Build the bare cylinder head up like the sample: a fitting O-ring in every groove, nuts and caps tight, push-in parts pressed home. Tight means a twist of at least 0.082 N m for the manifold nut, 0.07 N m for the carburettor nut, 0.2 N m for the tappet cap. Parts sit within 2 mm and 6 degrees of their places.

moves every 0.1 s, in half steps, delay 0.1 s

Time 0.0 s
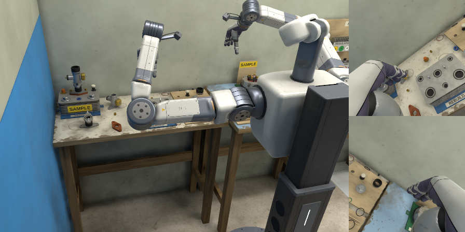C530 R571621622500600500473500596096t515488623i521606624m504606625r487607622l472604602e657597610 L479631571500600500527500404096t515512623i521394624m504394625r487393622l472396602e476636486

hold
L502490498
L509476497
L530470489500502500500
L561478476500504500500
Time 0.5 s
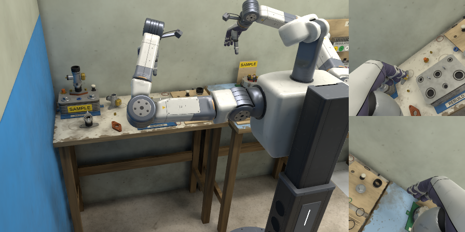C530 R571621622500600500473500596096t515488623i521606624m504606625r487607622l472604602e657597610 L480628571500600500527500404096t515512623i521394624m504394625r487393622l472396602e476633485

L580494469500504500500
L585510468500504500500
L570520473500504500500
L546526481500504498500
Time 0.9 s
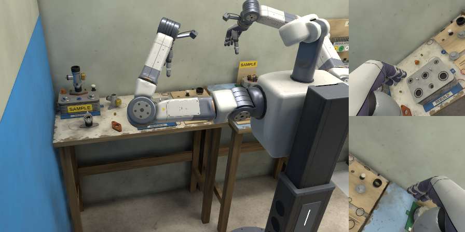C530 R571621622500600500473500596096t515488623i521606624m504606625r487607622l472604602e657597610 L496627565499600500524500403096t515512623i521394624m504394625r487393622l472396602e476634486

L524522490
hold
hold
hold
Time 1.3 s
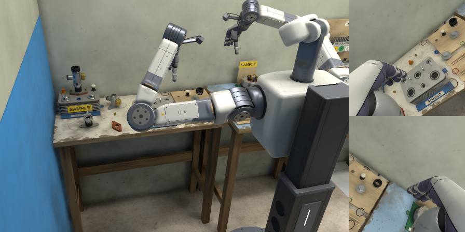C530 R571621622500600500473500596096t515488623i521606624m504606625r487607622l472604602e657597610 L500631563500600501523501403096t515512623i521394624m504394625r487393622l472396602e476641489

B500501501
B500505507
B500512518
B500521531
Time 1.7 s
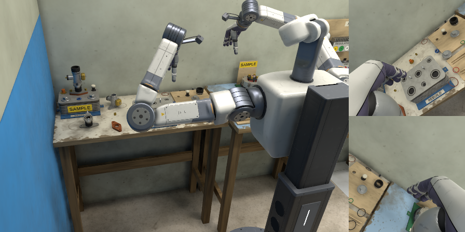C530 R568621621500600500472500596096t515488623i521606624m504606625r487607622l472604602e655597610 L499630561500600500524500403096t515512623i521394624m504394625r487393622l472396602e476640487

B501530543
B502538553
B504544561
B507549568
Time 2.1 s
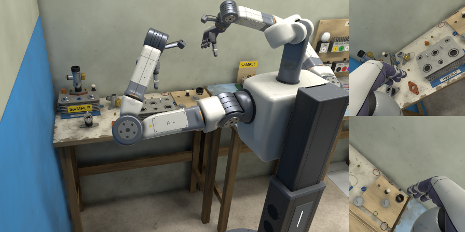C530 R533621607500600500456500590096t515488623i521606624m504606625r487607622l472604602e619597610 L474630536500600500540500408096t515512623i521394624m504394625r487393622l472396602e463641459

B510551573
B513553576
B515553577
B518550574
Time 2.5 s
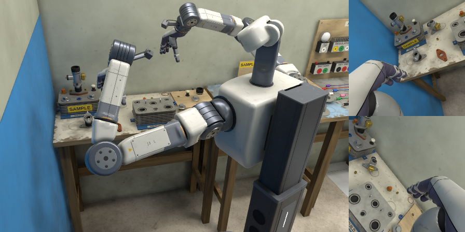C530 R492621586500600500440500580096t515488623i521606624m504606625r487607622l472604602e583597607 L448631505500600501557500418096t515512623i521394624m504394625r487393622l472396602e455641431

B521547571
B521541564
B520535557
B518529549
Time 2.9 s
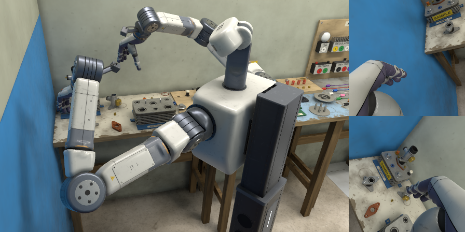C530 R450621557500600500423500564096t515488623i521606624m504606625r487607622l472604602e528597595 L425631468500600501574500433096t515512623i521394624m504394625r487393622l472396602e449641393

B515522538
B511514527
B506507514
hold
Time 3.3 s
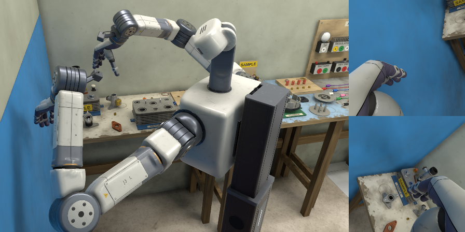C530 R436621544501600500418500557096t515488623i521606624m504606625r487607622l472604602e511597591 L419631454500600501580500440096t515512623i521394624m504394625r487393622l472396602e449641383

hold
hold
hold
hold
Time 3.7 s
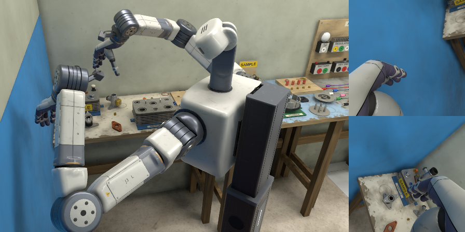C530 R437621545500600500418500557096t515488623i521606624m504606625r487607622l472604602e510597590 L420630455500600500580500440096t515512623i521394624m504394625r487393622l472396602e449640382

hold
hold
hold
hold
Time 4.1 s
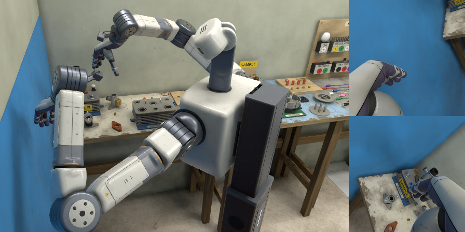C530 R436621545500600500418500557096t515488623i521606624m504606625r487607622l472604602e510597590 L420630455500600500580500440096t515512623i521394624m504394625r487393622l472396602e449640382

R500502498498498500500
R501506494494496499500
R504510490488496498500e505506509
R507514485483494495500e506508511
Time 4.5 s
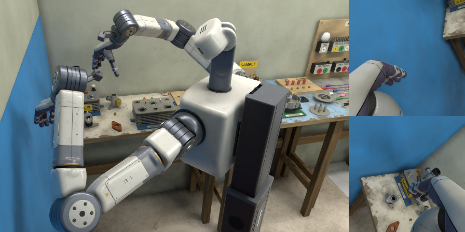C530 R436622544501600496417503555096t515488623i521606624m504606625r487607622l472604602e510598591 L420631454500600500580500440096t515512623i521394624m504394625r487393622l472396602e449640382

R510516479479492494500e509510516
R511516473473488493500e507516517
R514516468466488494500e510520522
R518514465461488493500e514524527
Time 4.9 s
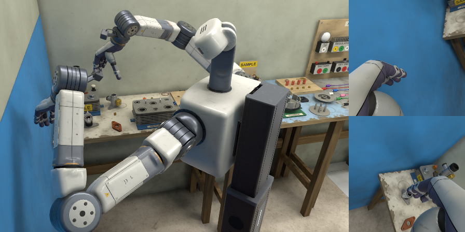C530 R438625539505598481414514549096t515488623i521606624m504606625r487607622l472604602e512600593 L420630454500600500580500440096t515512623i521394624m504394625r487393622l472396602e449640382

R523510461457486493500e516524527
R526504458451486492500e517528529
R530496452445488491500e521532532
R532486453439490491500e524534535
